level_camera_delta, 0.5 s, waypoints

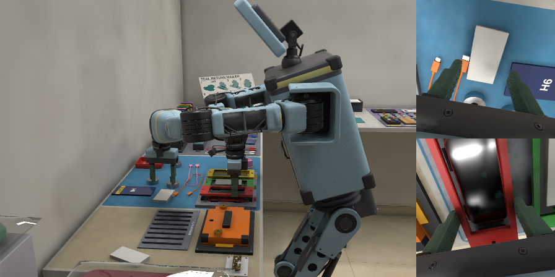R 86 586 1418, 0 100 0, 12 0 99, 77. L -178 567 1469, 0 100 0, -98 0 22, 66. Base. Camera 1486, -1 27 96, 100 2 0

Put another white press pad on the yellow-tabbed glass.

R499518500500500500492 L500548500500500500500 B500500500
